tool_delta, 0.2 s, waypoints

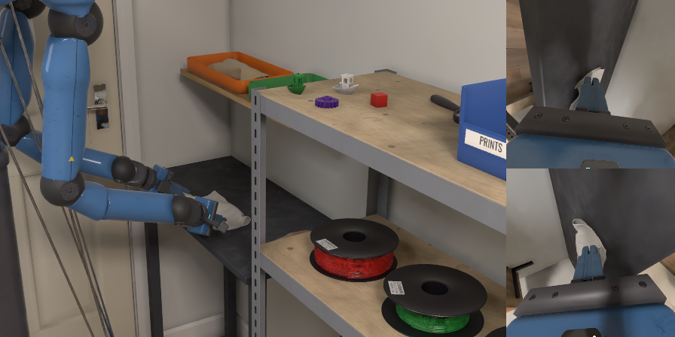R -94 864 1824, 43 50 75, -24 87 -44, 1. L -213 866 2032, 74 50 44, 43 -86 26, 2. Base. Camera 899, 0 36 93, 100 0 0

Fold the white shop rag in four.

R500501500500500500499 L500499500500500500498 B500500500
